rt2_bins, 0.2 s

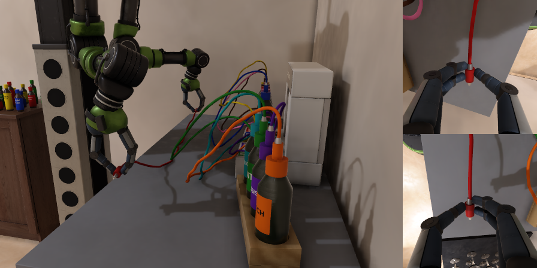R 204 -419 111, 17 1 -99, 98 10 17, 11, tips 0 -15 144, 12 12 146, -12 14 146. L 268 372 82, 24 -3 -97, -97 6 -24, 11, tips 0 15 145, 12 -13 146, -12 -14 146. Base. Camera 483 -1061 396, -13 95 -29, 99 13 0

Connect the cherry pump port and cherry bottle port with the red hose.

0 147 132 160 129 104 150 255 128 128 128 128 128 128 128 128 128 135 126 144 116 111 130 255 128 128 128 128 128 128 128 128 128 128 128 128
